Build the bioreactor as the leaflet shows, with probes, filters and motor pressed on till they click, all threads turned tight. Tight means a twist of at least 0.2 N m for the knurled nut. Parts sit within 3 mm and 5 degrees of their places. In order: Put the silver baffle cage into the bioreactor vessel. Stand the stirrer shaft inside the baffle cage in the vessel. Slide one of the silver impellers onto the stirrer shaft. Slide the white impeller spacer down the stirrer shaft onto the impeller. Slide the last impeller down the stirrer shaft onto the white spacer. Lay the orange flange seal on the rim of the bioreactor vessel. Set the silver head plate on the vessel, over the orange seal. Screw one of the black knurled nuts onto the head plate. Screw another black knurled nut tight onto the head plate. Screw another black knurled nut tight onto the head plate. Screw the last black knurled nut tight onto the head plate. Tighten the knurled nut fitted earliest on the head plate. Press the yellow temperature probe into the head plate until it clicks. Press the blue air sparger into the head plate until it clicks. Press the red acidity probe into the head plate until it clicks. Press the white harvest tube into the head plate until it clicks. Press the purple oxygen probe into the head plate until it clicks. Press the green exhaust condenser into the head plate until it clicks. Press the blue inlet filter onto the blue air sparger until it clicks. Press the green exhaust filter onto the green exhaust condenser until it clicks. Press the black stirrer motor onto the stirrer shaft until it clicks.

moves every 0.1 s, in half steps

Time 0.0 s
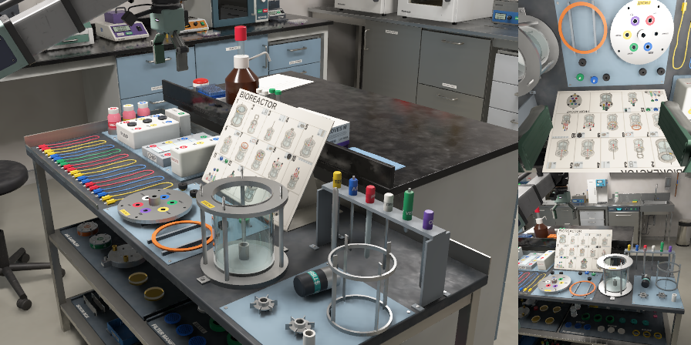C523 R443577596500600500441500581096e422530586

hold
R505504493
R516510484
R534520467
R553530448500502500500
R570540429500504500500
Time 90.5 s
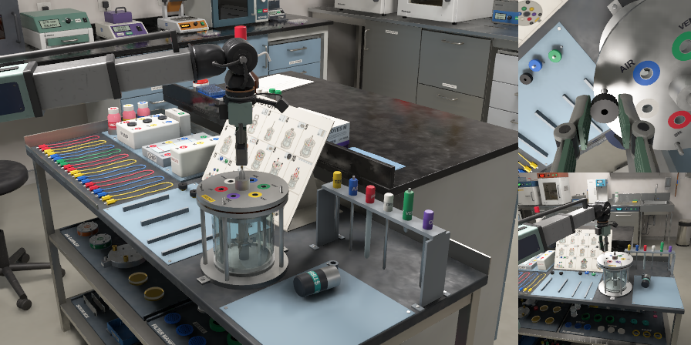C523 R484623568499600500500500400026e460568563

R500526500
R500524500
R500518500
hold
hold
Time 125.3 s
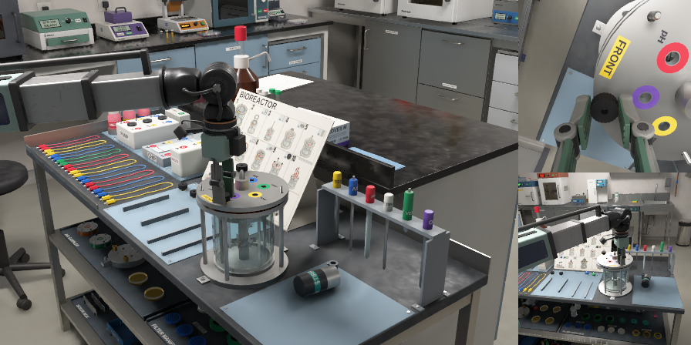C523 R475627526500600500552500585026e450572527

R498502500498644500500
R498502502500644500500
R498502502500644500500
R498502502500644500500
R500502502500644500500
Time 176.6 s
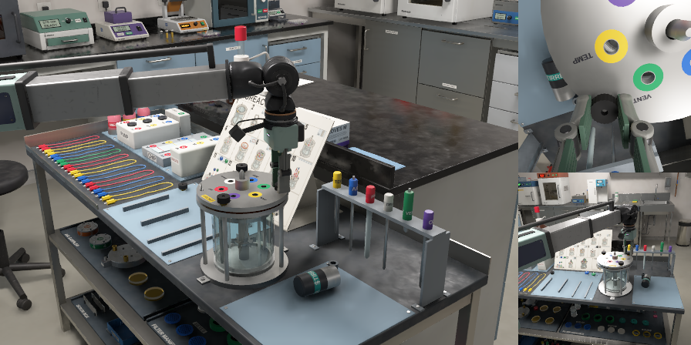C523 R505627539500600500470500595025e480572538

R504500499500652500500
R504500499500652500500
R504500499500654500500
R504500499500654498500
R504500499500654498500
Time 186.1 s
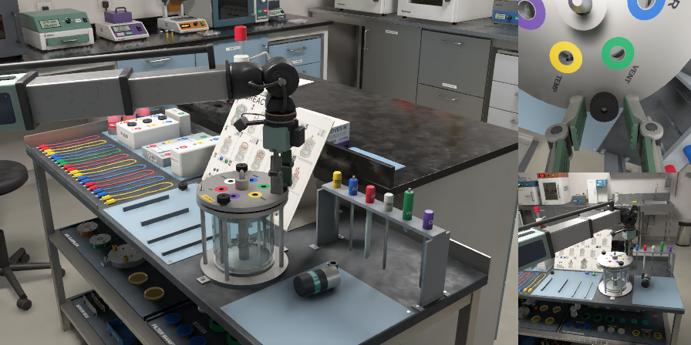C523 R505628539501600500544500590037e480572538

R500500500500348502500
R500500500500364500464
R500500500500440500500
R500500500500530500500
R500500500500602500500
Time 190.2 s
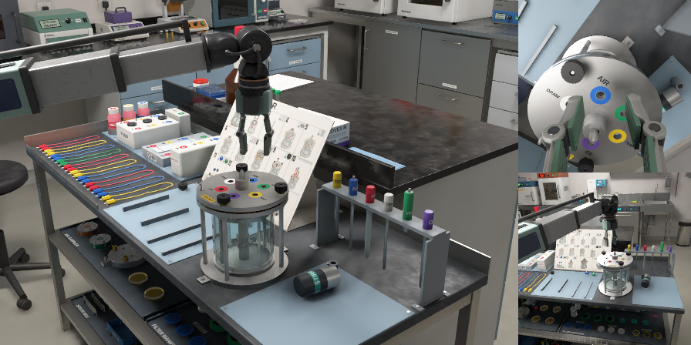C523 R490616564500600500599500488040e466562559

R432536613500400500500
R434540613500400500500
R434544613502400502500
R434546613502400502506
R433550611502400502500
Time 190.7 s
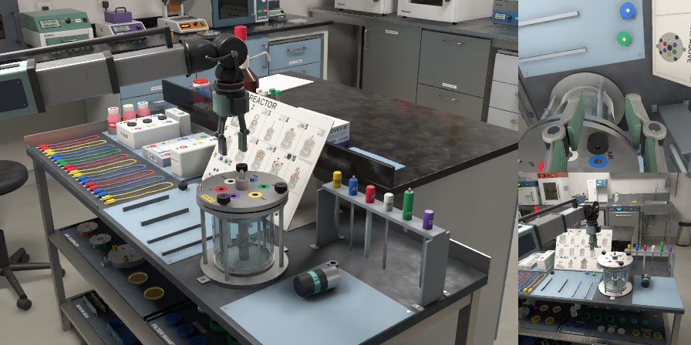C523 R477624586500600500584500554040e453569579

R433552609500398500500
R433554609500398500500
R435554609500400500500
R437558606500400500500
R437558606502400502500
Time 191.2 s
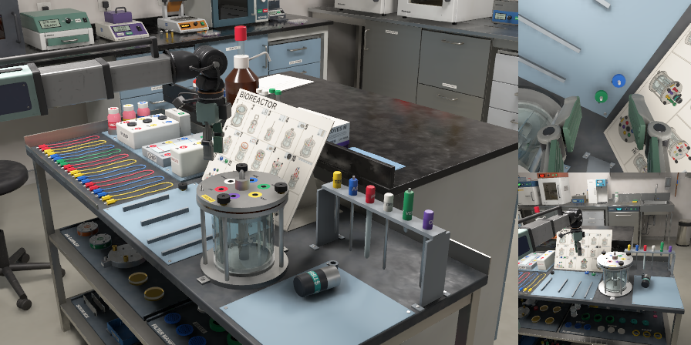C523 R464635608500600499530501595046e441578597

R436560604502400502500
R437562606502400502500
R436562604500400500500
R436564604500400500500
R438566602500400500500
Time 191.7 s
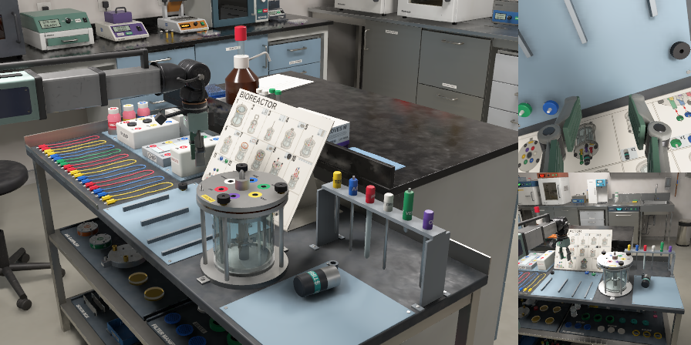C523 R451647629500600499462500593046e430589615

R440568600502402500500
R447564591502410500500
R453558580502422500500
R459552567500440502500
R466550556500460502500
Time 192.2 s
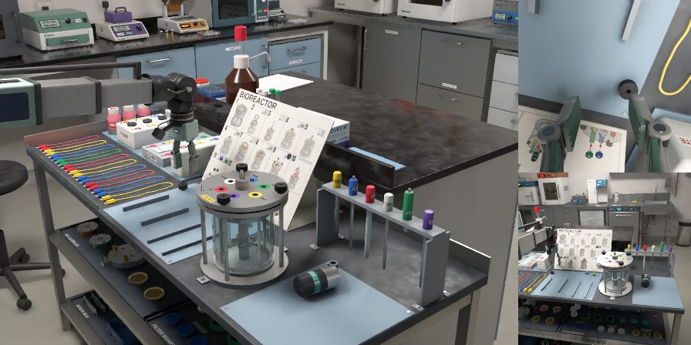C523 R440659647500600500417500556046e422600631

R474546542500478500500
R481540533
R489528520
hold
hold
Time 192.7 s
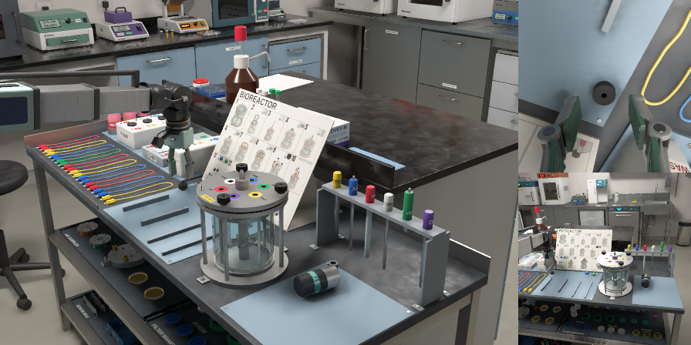C523 R437667653500600500412500547046e419606636

hold
hold
R500510500
R502520502500500502500
R502534502
R505542503
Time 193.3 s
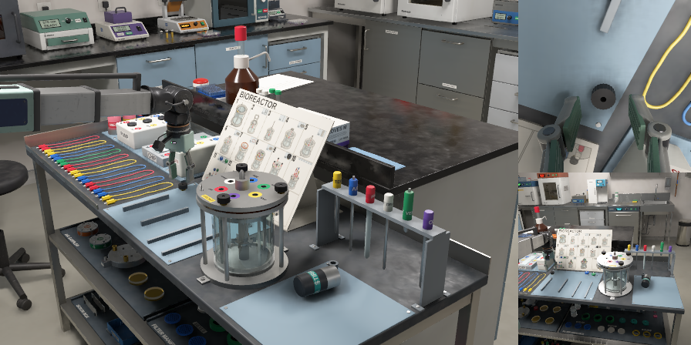C523 R437669653500600500412500547046e419608637

R502542502
R502534500
R500520500
R500510500
hold
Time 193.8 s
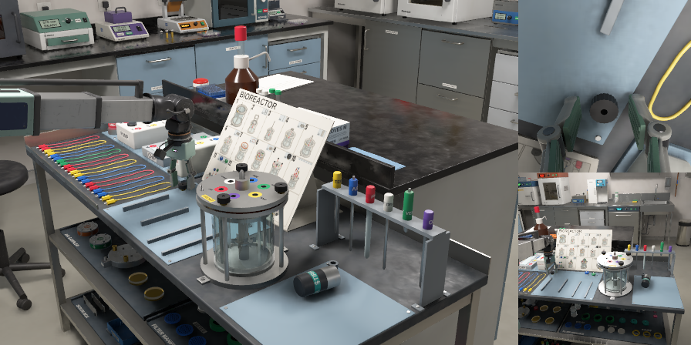C523 R437675653499600500412499547046e420614637

R500502500500500500460
R500500500500500500460
R500500500500500500460
R500500500500500500465
hold
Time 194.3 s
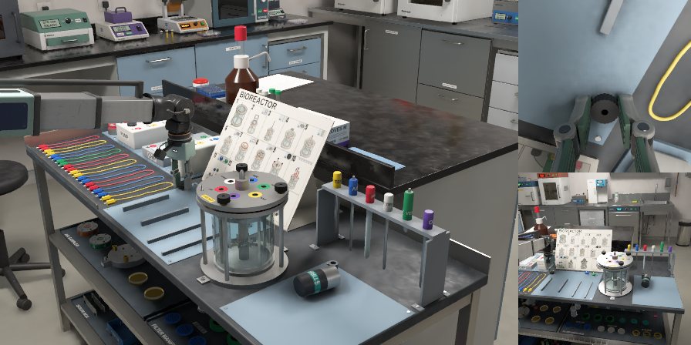C523 R437675654499600500412499547026e420614637

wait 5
R500486500
R500468498500498500500
R503440490500494500500
R505418477500484500500
R511404454500468500500
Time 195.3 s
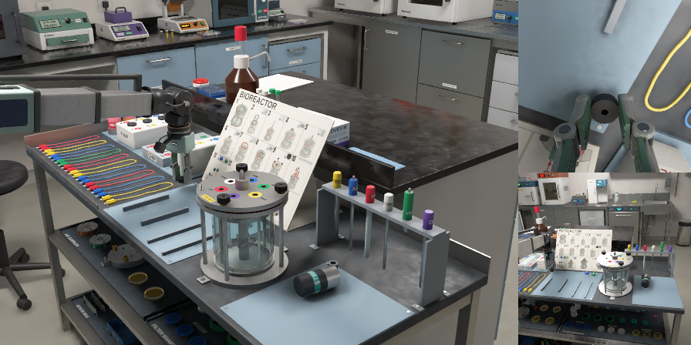C523 R437668652499600500410499545026e420607636

R516402429500454500500
R523408408500442500500
R525414393500438500500
R526422387500436500500
R527426383500434500500
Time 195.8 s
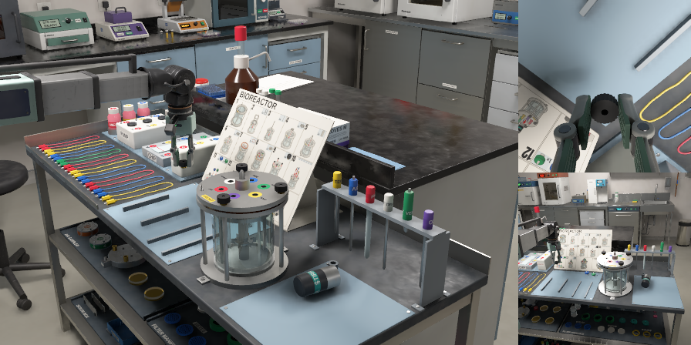C523 R442650635499600500400499510026e422592620

R527430381500434500500
R529432379500434500500
R529434379500434500500
R529436379498434500500
R528438377498434500500
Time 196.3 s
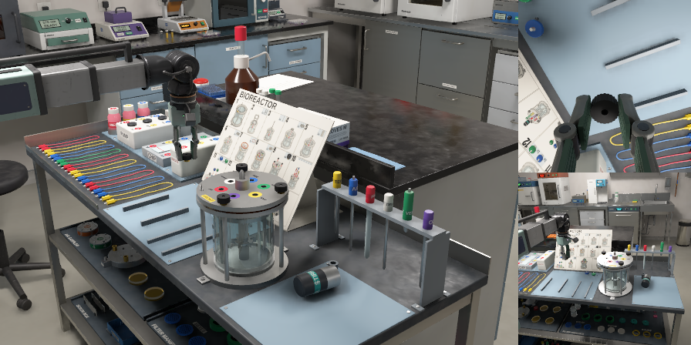C523 R447636611499600500406499465026e426580599

R528438377498434498500
R528438377500434500500
R528440377500434500500
R528442375500434500500
R528444375500434498500
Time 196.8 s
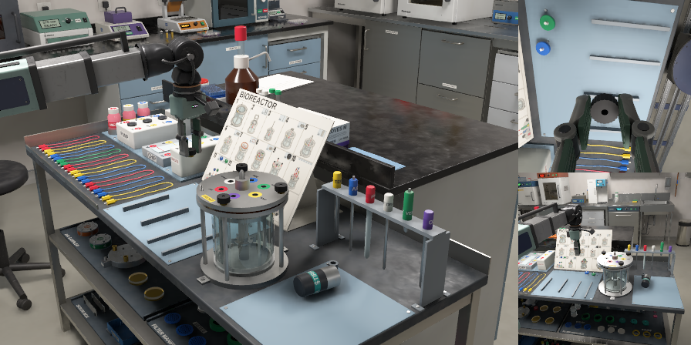C523 R453624587499600500431499427026e430570578

R530448372500436498500
R530452370498436500500
R531462368498434500500
R529472368498436500500
R529490379500444500500
